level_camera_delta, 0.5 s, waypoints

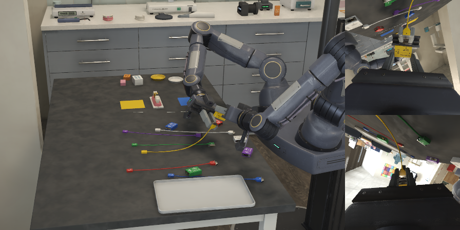R 141 705 1504, 26 30 -92, 79 48 38, 18. L 183 652 1498, -44 17 88, -81 -49 -31, 44. Camera 1616, 0 41 91, 100 -1 0

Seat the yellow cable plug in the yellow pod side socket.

R505485506483503482482 L499501500500500500490
